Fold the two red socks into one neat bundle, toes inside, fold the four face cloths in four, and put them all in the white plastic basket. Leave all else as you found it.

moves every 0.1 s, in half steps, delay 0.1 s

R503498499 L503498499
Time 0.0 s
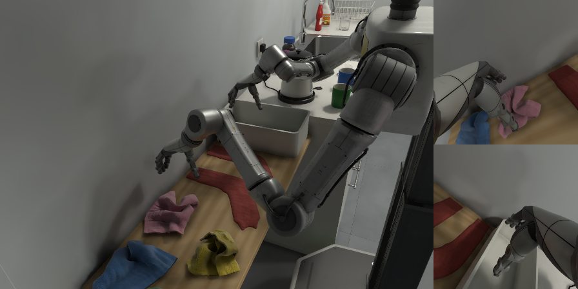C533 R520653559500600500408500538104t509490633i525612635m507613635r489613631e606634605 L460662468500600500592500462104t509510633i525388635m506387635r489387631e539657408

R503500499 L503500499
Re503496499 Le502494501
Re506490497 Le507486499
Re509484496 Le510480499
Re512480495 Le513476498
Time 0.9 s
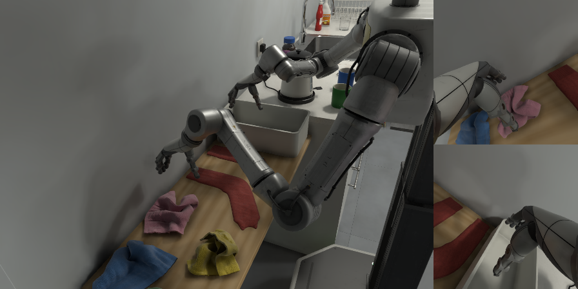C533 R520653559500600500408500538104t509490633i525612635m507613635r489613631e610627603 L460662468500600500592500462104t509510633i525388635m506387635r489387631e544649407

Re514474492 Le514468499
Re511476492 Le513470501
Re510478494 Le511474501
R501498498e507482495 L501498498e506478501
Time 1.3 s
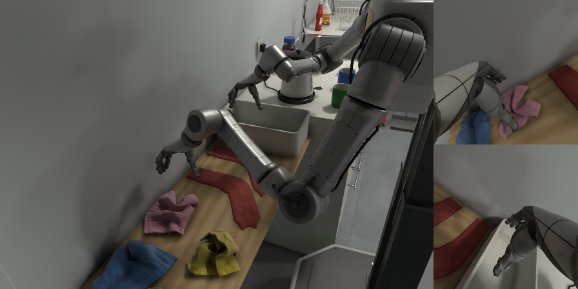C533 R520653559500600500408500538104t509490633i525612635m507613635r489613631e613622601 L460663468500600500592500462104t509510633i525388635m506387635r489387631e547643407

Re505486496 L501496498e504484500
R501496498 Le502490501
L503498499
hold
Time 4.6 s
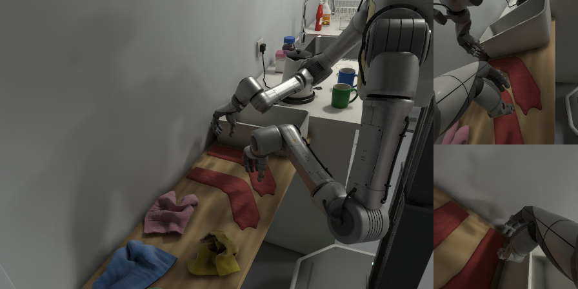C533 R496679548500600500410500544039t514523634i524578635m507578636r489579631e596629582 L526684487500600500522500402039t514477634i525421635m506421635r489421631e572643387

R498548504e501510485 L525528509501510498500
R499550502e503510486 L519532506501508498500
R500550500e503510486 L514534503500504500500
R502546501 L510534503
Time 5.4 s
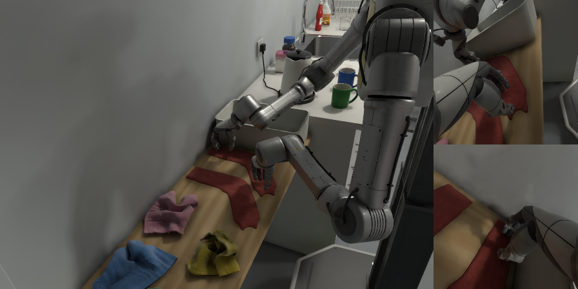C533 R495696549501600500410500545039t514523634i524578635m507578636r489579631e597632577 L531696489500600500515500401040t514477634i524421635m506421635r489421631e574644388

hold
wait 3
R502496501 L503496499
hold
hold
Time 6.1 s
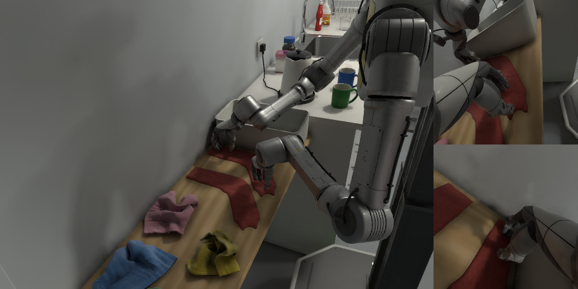C533 R495696549500600500410500545039t514523634i524578635m507578636r489579631e597632577 L532696489500600500515500401040t514477634i524421635m506421635r489421631e574644387

R503498499
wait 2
R503500499 L501500498
R503502499 L501502498
R503504499 L503502499
L502502501
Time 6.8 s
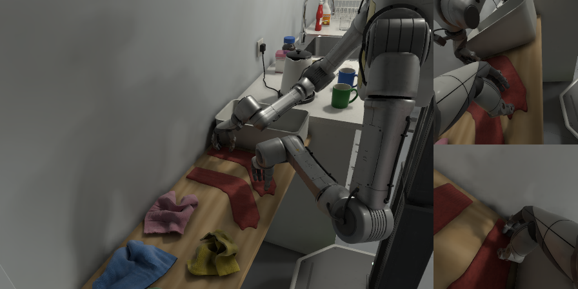C533 R496696549500600500410500545039t514523634i524578635m507578636r489579631e597632577 L531696489500600500515500401040t514477634i524421635m506421635r489421631e574644387

R502504501 L502504501
R500504500
R501504498
hold
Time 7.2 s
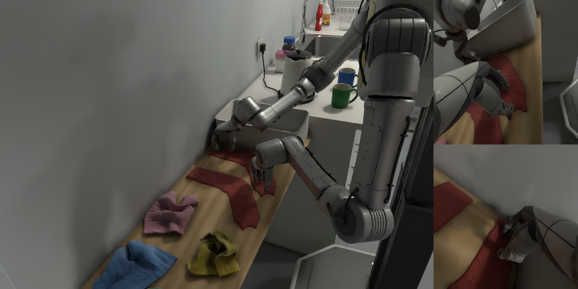C533 R495698549500600500410500545039t514523634i524578635m507578636r489579631e597633576 L531697489500600500515500401040t514477634i524421635m506421635r489421631e574644388

R503500499 L503502499
R502500501
R502502501
L501500498
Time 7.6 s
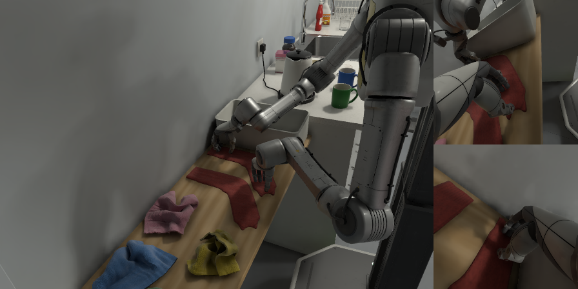C533 R495698549500600500410500545039t514523634i524578635m507578636r489579631e597633576 L532697489500600500515500401040t514477634i524421635m506421635r489421631e575644388

R503502499 L501502498
R503504499t500501500i500499500m500498499r500498500 Lt500499500i500501500m500501500r500502500
R503504499t500502500 L502500501t500498500
R502504501t500508499i500496499m500497499r500494500 L502500501t501491498i500504499m500502499
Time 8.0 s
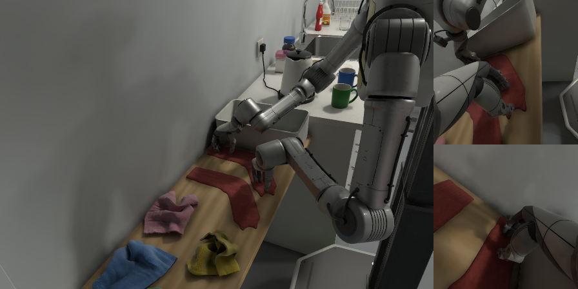C533 R496699549500600500411500545038t514523634i524577635m507577635r489578631e597633576 L531698489500600500515500401038t514476634i524422635m506422635r489422631e575644388

Rt500500501i500501500m500501500r500499500 L502502501t500499500i500502500m500502500
R501502498t500506499i500497500m500499500r500497500 L503504499t500495499i500503500
R501502498t500510498i500494500m500497500r500497500 Lt499504501i500499501m500500501
Rt501510497i500494499r500496500
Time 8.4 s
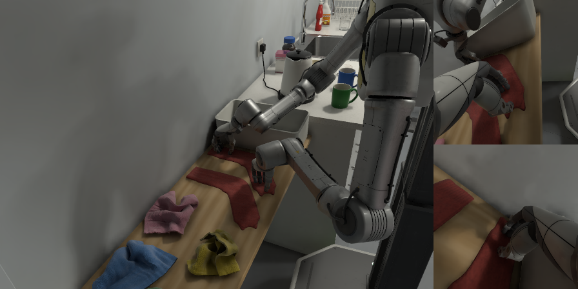C533 R495700549500600500410500545029t515530633i524574635m507575635r489574631e597633575 L532698489500600500515500401032t515472633i524425635m506423635r489423631e575644388

Rt500505499m500497500r500496500 L500500500
R503502499t499499501i500499500m500498500r500496500 Lt500501500m500501500
R503502499t499496502i500501501 L502502501
R504504500
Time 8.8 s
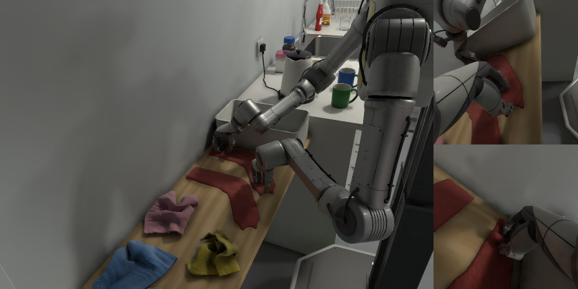C533 R495700549500600500410500545021t516534633i524570634m507572634r489569631e597633575 L531699489500600500515500401035t514475634i524424636m506424635r489423631e575644388

Rr500498500 L503502499
Rm500499501
R502504501500500500500t499497501 L500502500
Lt500499500i500502500m500502500r500502500
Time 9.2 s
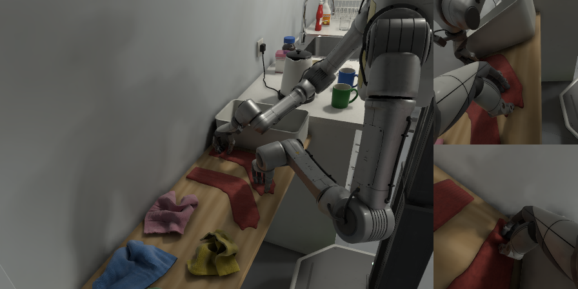C533 R495700549500600500410500544022t516532634i524570635m507571635r489567631e597633575 L531699489500600500515500401035t514475634i524424636m506424635r489423631e575644388

Rm500501500r500501500 Lt500498500m500501500r500504500
Rt499496500i501503500m500502500r500505500 L503502499t500492499i500505499m500502499r500506500
R504504500t499495500m500503500r500507500 Lt500499500i500501500m500501500r500501500
Rt499494501i501504501m500503501r500506500 L503504499t500498500i500503500m500502500r500502500
Rt499494501m500503501 Lt500495499i500504499m500503500r500504500
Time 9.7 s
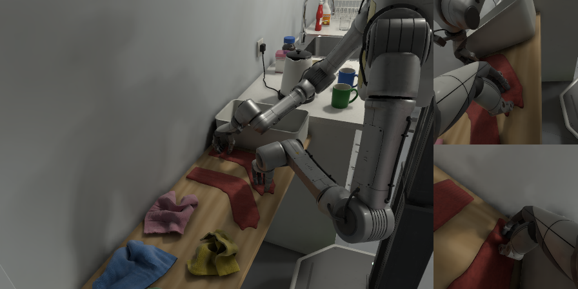C533 R495700549500600500410500544025t515531633i525572635m507572635r489572631e597633575 L532700489500600500515500401028t515471634i524427635m506426635r489427631e575644388

Ri500503501m500503501 L501502498t500494499i500504499
Rt499496501i500503501 Lt500497500r500504500
Rt500500501i500500501m500500501r500498500 L501502498t500498500i500502500m500501500r500503500
Rt500504500i500498500m500499500r500495500 Lt500498500i500503500m500502500
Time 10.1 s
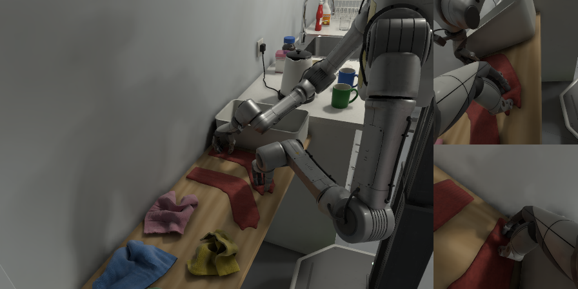C533 R495700549500600500410500544030t515528634i525573635m507574635r489574631e597633575 L532700489500600500515500401021t516467633i524430634m506429635r489432631e575644388

Rt501511497i499494498m500497499r500494500 L503504499t500498499r500502500
Rt501514497i499492498m500495499r500494500 Lt499500500i500501500
R503502499t501508498i500496499m500497499 L501504498r500502500
R503502499t499502500m500499500 Lt499502501
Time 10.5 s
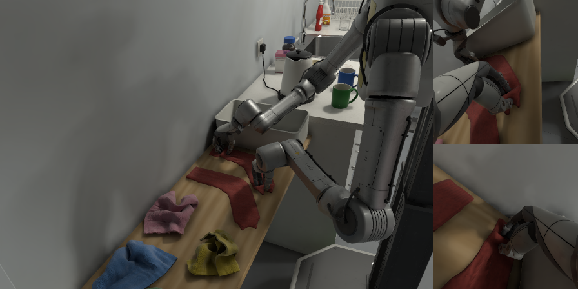C533 R495700549500600500410500544015t517538632i524567634m507570634r489568631e597633575 L532700489500600501515500401018t516465633i524432634m506431634r489434631e575644388

Rt499500500i500500501m500499500r500499500 Lt499500500
Rt499502499i500499500 Lt500496499i500503500m500501500
Rt500505499i500497500m500498500r500499500 Lt500493498i500504499m500502500
Rt500512496i499493498m500496499r500498500 Lt501486496i499509498m500505499
R502504501t501516495i499491497m500495499 Lt502479492i498513496m500507498r500501500
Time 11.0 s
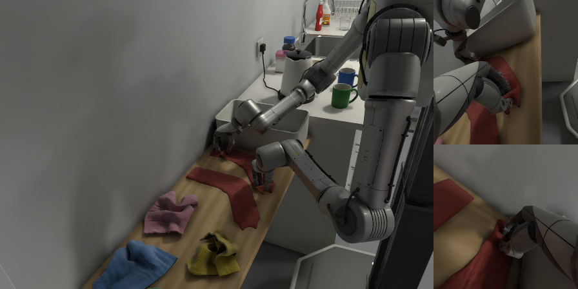C533 R495700549500600500410500544011t517540632i524566634m506568634r489566631e597633575 L531700489500600501515500401014t516463633i525434634m506432634r489436631e575644388

Rt501520492i499488496m500493498r500498500 Lt502478490i498514495m500507497
R503502499t501516493r500498500 Lt501484493m500506499r500502500
Rt500514494i499490497r500498500 Lt500486494i499511496r500502500
Rt501515493i498489496m500495499r500498500 Lt501484493i499513496r500503500
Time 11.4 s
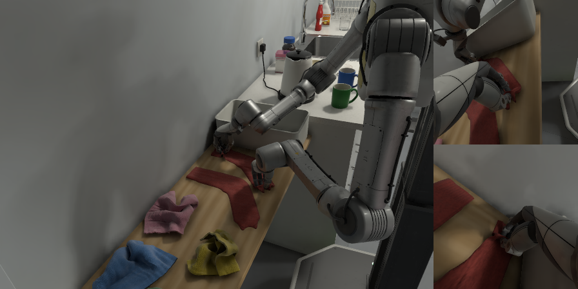C533 R495700549500600500410500544000t518547630i524562634m507564633r489563631e597633575 L531700489500600500515500401000t518453630i524438633m506440632r489437631e575644388

Rt501515493r500498500 Lt501484493i499514496m500504499r500503500
Rt501518492i498487496m499494499r500498500 Lt501482492i498515495r500503500
Rt502521491i499485495m499493498 Lt501480491i498516494m500505498
Rt502522490i499485494r500498500 Lt502479490m499506498r500502500
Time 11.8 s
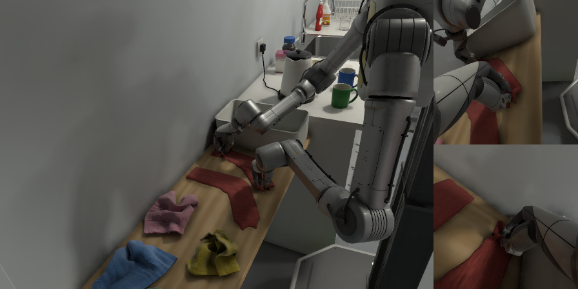C533 R495700549500600500410500544000t518547631i524562634m506562634r489561631e597633575 L531700489500600500515500401000t518453630i524439634m507441633r489441631e575644388

Rt502523489i498484493m500493497r500498500 Lt502478490i498517493r500502500
R502502501t502523489i497483493m500492497r500498500 Lt502478490i497518493m499506498
Rt502523489 Lt502478490m500506498r500502500
Rt502523488 Lt502478489
R502504501t502524488i498482493m500493497r500499500 L503502499t502477488i497519492m500507497r500502500
Rt502524488 Lt502476488
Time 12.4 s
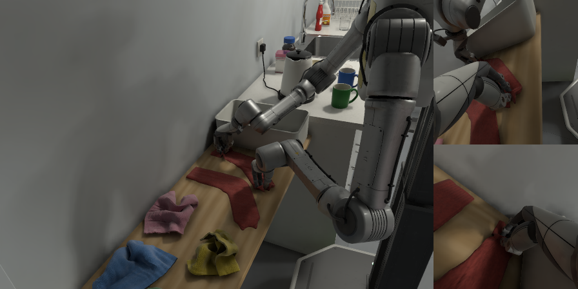C533 R495700549500600500410500544000t518547631i524562635m506560634r489558631e597633575 L531700489500600501515500401000t518452631i525439635m506442634r489444631e575644388

Rt502524488i497482493 Lt502476488
Rt502524488m500493497r500499500 Lt502476489
Rt502524488 Lt502476489i493517493m500508497r500501500
Rt502524488m499493497r500499500 Lt502476488
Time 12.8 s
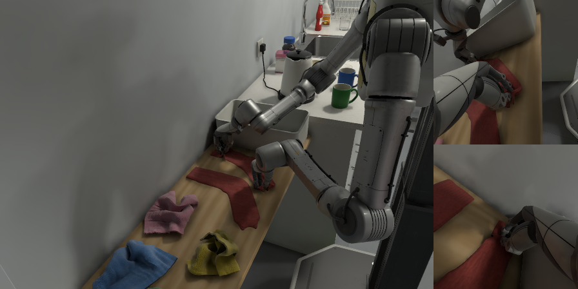C533 R495700548500600500410500544000t518548631i525561635m507559634r489557631e597633575 L531700489500600500515500401000t518451631i529441635m506442634r489445631e575644388

R504504502t502525488i497482492 Lt502476488m500509496r500502500
R504498502t502524488 L503498499t502475487i493519492
R504492500t502524488m500493497r500499500 L502490501t502475487
R503482499t502524488 L501480503t502475488m499509496
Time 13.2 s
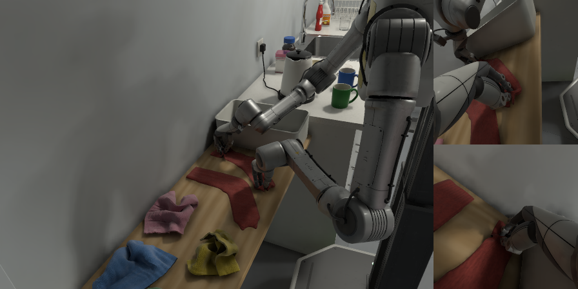C533 R496699549500600500410500544000t518548631i527561635m506559634r489557631e597633575 L532699489500600500515500401000t518452632i527440636m506442635r489446632e575644388

R504472497t502524488 L501472503t502475487i495520491
R504466497t502524488m500492497 L502468501t503475487i495521491m500510496
R504464497t502524488 L500466500t503475487r500501500
R500464496t502524487 L498466499t503475487
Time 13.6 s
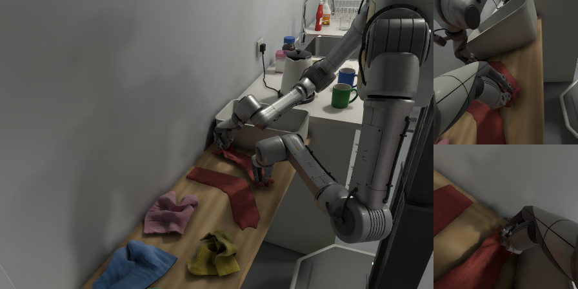C533 R496693548500600500410500545000t518549632i527561635m506559634r489556631e598633577 L531693489500600500515500401000t518451632i529441636m507442635r489447631e573643387

R497468494t502525487i494481492r500499500 L497468496t503474487m499510495
R495468488t502525487 L496468491t503474487r500501500
R494468483t502525487e481490501 L494468485t503474487
R493468480t502525487 L493468480t503474487
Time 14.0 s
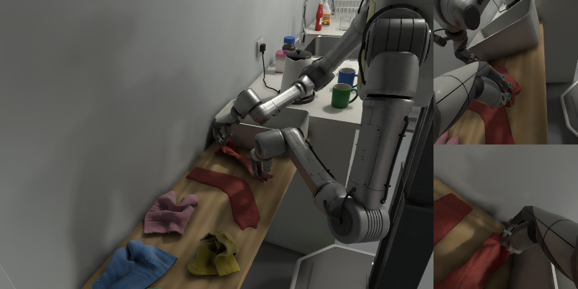C533 R495686546500600500410500545000t519549632i523562636m506558634r489555631e596631578 L530686488500600500515500401000t518451632i530442636m507442635r489448632e571642385

R490468476t502525487 L490470476t503474487
R489472474t502525487i499479491 L489472474t503474487
R489476474t502525487 L490476472t503474487m499511495
R489480474t502525487 L492480473t503474486
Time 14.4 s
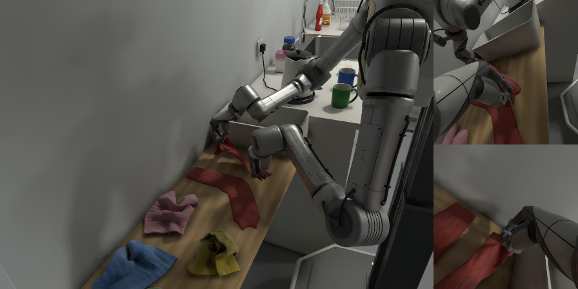C533 R493681542500600500410500545000t519549632i523562636m506558634r489555631e593631576 L528681483500600500515500401000t518451632i530441636m507442635r489448632e569640382

R491482475t502525487 L492486473t503474486
R493486476t502525487 L492488473t503474486
R494490474t502525487 L492490473t503474486
R495492472t502525487 L494490474t503474486
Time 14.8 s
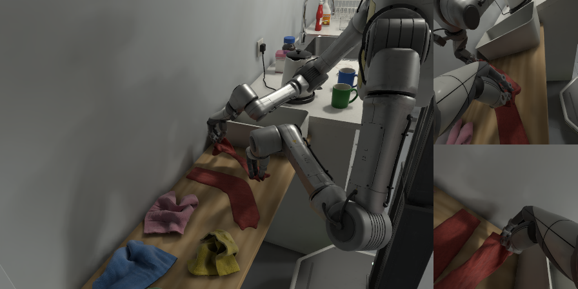C533 R490678535500600500410500545000t519549632i523562636m506558634r489555631e588631572 L525678477500600500515500401000t518451632i530441636m506442636r489448632e567636375

R494490469t502525487 L495490472t503474486
R495490468t502525487 L496492470t503474486
R497492469t502525487e482496483 L496492466t503474486
R498492467t502525487 L498492467t503474486
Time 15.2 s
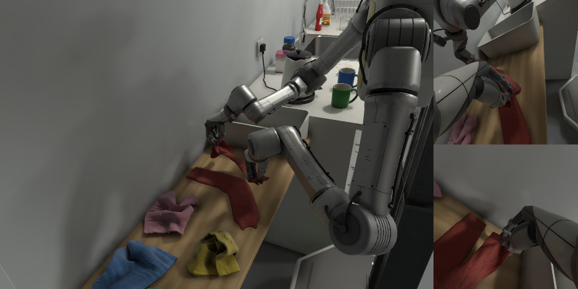C533 R488677529500600500410500545000t519549632i523562636m506558634r489555631e585631568 L524676470500600500515500401000t518451632i530441636m506442636r489448632e567632369

R498492467t502525487 L499494465t503474486e507482474
R499494465t502525487 L499494465t503474486
R500494463t502525487 L499496465t503474486
R499496465t502525487 L499496465t503474486
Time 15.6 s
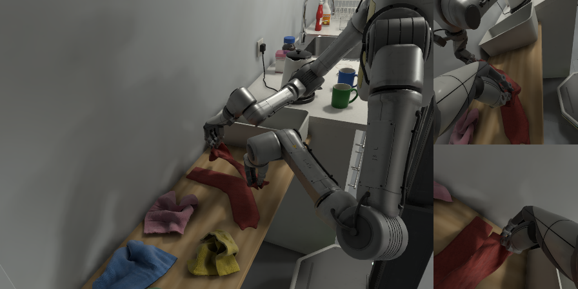C533 R488676521500600500410500545000t519549632i523562636m506558634r489555631e582631563 L523675463500600500515500401000t518451632i530441636m506442636r489448632e569628363

R499496468t502525487 L499498468t503474486
R499498477t502525487 L500498475t503474486
R502498483t502525487 L502498483t503474486
R502498492t502525487 L502498492t503474486
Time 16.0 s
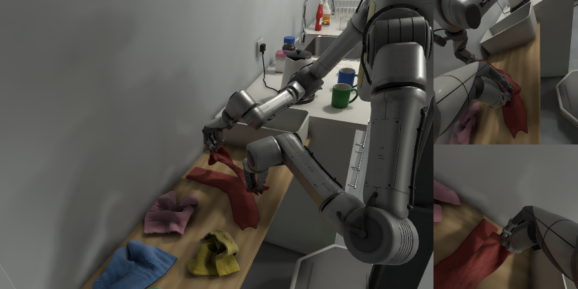C533 R487675515500600500410500545000t519549632i523562636m506558634r489555631e580631558 L522675457500600500515500401000t518451632i530441636m506442636r489448632e570624358

Rt502525487 Lt503474486
Rt502525487 Lt503474486
Rt502525487 Lt503474486
Rt502525487 Lt503474486
Rt502525487 Lt503474486
Rt502525487 L504498502t503474486
Rt502525487 Lt503474486
Rt502525487 Lt503474486
Rt502525487 Lt503474486
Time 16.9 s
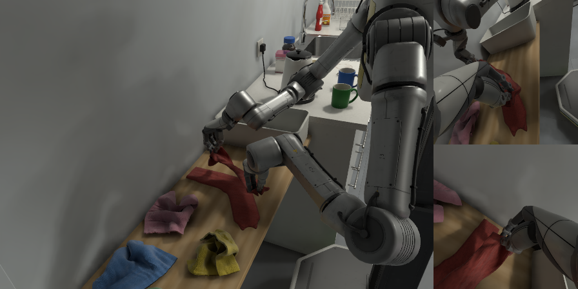C533 R487675515500600500410500545000t519549632i523562636m506558634r489555631e580631558 L522675457500600500515500401000t518451632i530441636m506442636r489448632e570624358

Rt502525487 Lt503474486
Rt502525487 L504498500t503474486
R503500504t502525487 L505500503t503474486
R505502507t502525487 L504502509t503474486
R507504513t502525487 L505506516t503474486
R507508516t502525487 L506510522t503474486
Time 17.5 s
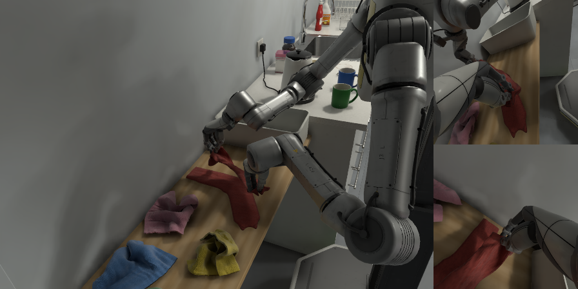C533 R487676516500600500410500545000t519549632i523562636m506558634r489555631e581631559 L523676458500600500515500401000t518451632i530441636m506442636r489448632e570625359

R508512518t502525487 L507512524t503474486
R508512518t502525487 L504512525t503474486
R507512516t502525487e504500514 L504514523t503474486
R504514514t502525487 L503514520t503474486
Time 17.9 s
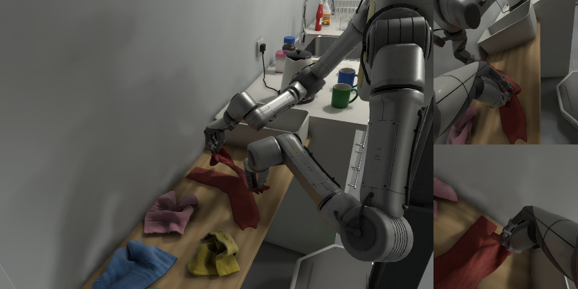C533 R488679520500600500410500545000t519549632i523562636m506558634r489555631e583632561 L523679463500600500515500401000t518451632i530441636m506442636r489448632e570629364

R503514511t502525487 L499514515t503474486
R501512507t502525487 L496512511t503474486
R498512504t502525487 L495512509t503474486
R495512502t502525487 L494512506t503474486
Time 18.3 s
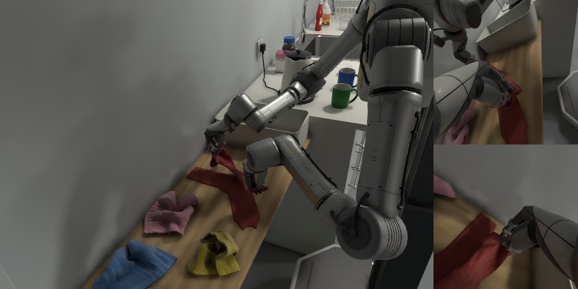C533 R488682521500600500410500545000t519549632i523562636m506558634r489555631e583632562 L522682465500600500515500401000t518451632i530441636m506442636r489448632e569631366

R493512501t502525487 L491512504t503474486
R489512499t502525487 L490512501t503474486
R486512497t502525487 L488512500t503474486
R482510495t502525487 L487512499t503474486
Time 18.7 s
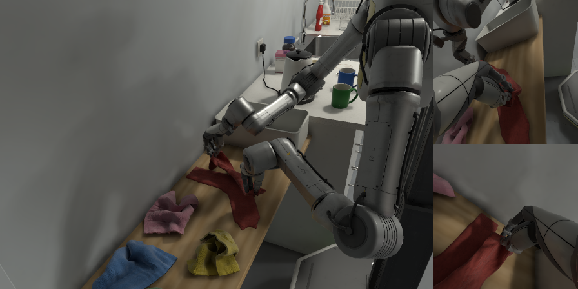C533 R485685521500600500410500545000t519549632i523562636m506558634r489555631e582632560 L520685466501600500515500401000t518451632i530441636m506442636r489448632e568631368

R479510493t502525487 L483512498t503474486
R476510489t502525487 L482510495t503474486
R476510489t502525487 L483508493t503474486
R477508487t502525487 L484508491t503474486
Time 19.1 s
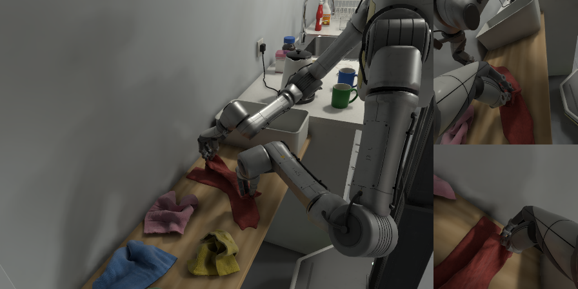C533 R480688519500600500410500544000t519549632i523562636m506558634r489555631e578630555 L516688465501600500515500401000t518451632i530441636m506442636r489448632e565631368

R479506488t502525487 L486506492t503474486
R484504491t502525487 L489506494t503474486
R491502495t502525487 L493502496t503474486
Rt502525487 Lt503474486
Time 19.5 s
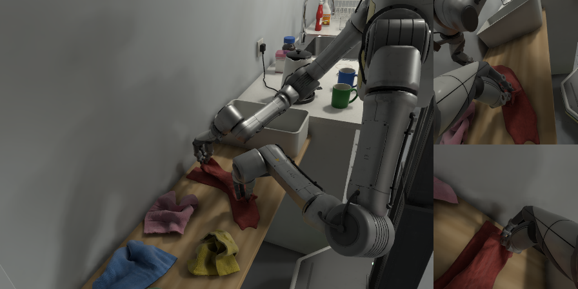C533 R476689517500600500410500545000t519549632i523562636m506558634r489555631e575629552 L513689463500600500515500401000t518451632i530441636m506442636r489448632e564630367

Rt502525487 Lt503474486
Rt502525487 Lt503474486
Rt502525487 Lt503474486
R503498499t502525487 L503498499t503474486
R506498497t502525487 L505500496t503474486
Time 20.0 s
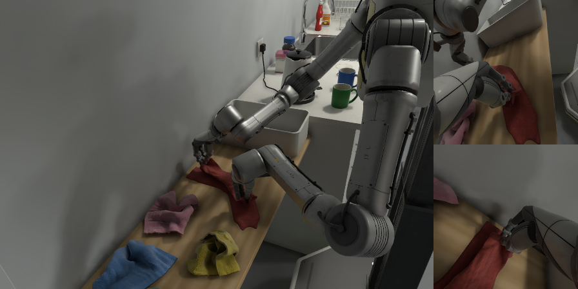C533 R476689517500600500410500545000t519549632i523562636m506558634r489555631e575629552 L513689463500600500515500401000t518451632i530441636m506442636r489448632e564630367

R508498493t502525487 L505500491t503474486
R511498492t502525487 L507498488t503474486
R513498489t502525487 L507498483t503474486
R514500487t502525487e501500498 L506500481t503474486
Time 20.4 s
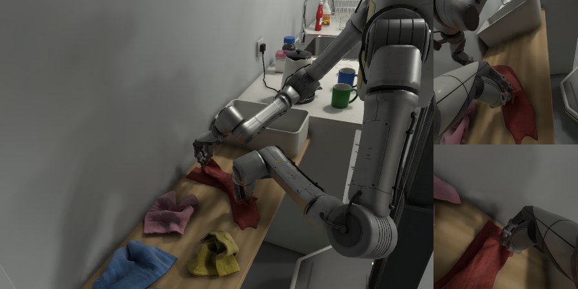C533 R478689515500600500410500545000t519549632i523562636m506558634r489555631e576630551 L513689461500600500515500401000t518451632i530441636m506442636r489448632e565629365

R514500487t502525487 L506502481t503474486
R512498491t502525487 L505502482t503474486e510494490
R513500489t502525487 L503502481t503474486
R512502486t502525487 L503502481t503474486
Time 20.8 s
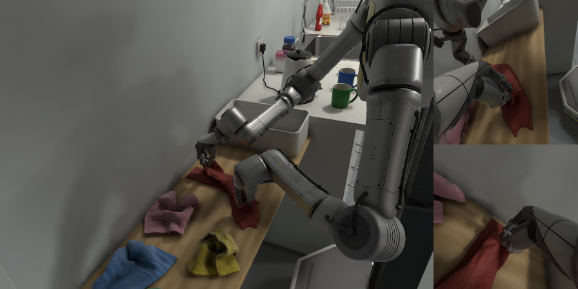C533 R480690512500600500410500545000t519549632i523562636m506558634r489555631e576630551 L514690457500600500515500401000t518451632i530441636m506442636r489448632e567627362

R512506486t502525487 L503504479t503474486
R511508488t502525487 L501508478t503474486
R509512487t502525487 L500510479t503474486
R508514489t502525487 L500510484t503474486
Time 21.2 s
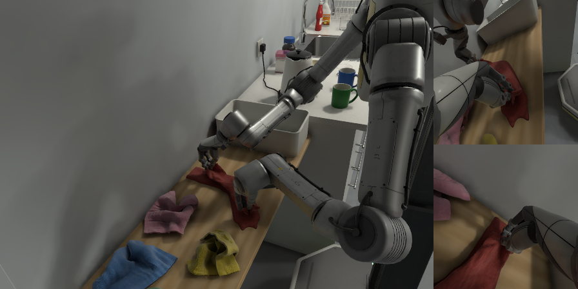C533 R482692509500600500410500544000t519549632i523562636m506558634r489555631e577631549 L514692452500600500515500401000t518451632i530441636m506442636r489448632e567625359

R508514490t502525487 L501510489t503474486
R503514495t502525487 L500512496t503474486
R500512496t502525487 L501512503t503474486
R499512497t502525487 L498512508t503474486
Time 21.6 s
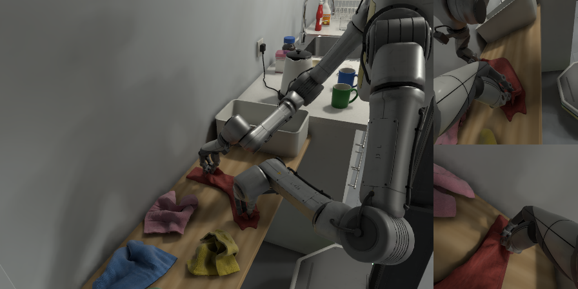C533 R482695507500600500410500545000t519549632i523562636m506558634r489555631e577632546 L513695451500600500515500401000t518451632i530441636m506442636r489448632e567625359

R501510498t502525487 L496512511t503474486
R500510500t502525487 L496512516t503474486
R500508500t502525487 L498508517t503474486
R500506500t502525487 L498506512t503474486
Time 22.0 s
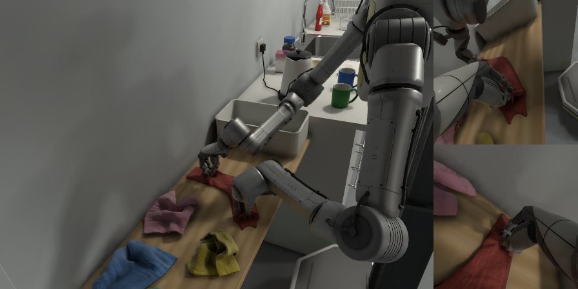C533 R481697507500600500410500545000t519549632i523562636m506558634r489555631e577632545 L512697453501600500515500401000t518451632i530441636m506442636r489448632e567626361

Rt502525487 L500504509t503474486
Rt502525487 Lt503474486
Rt502525487 Lt503474486
Rt502525487 Lt503474486
Rt502525487 L502498501t503474486
Rt502525487 Lt503474486
Rt502525487 Lt503474486
Rt502525487 Lt503474486
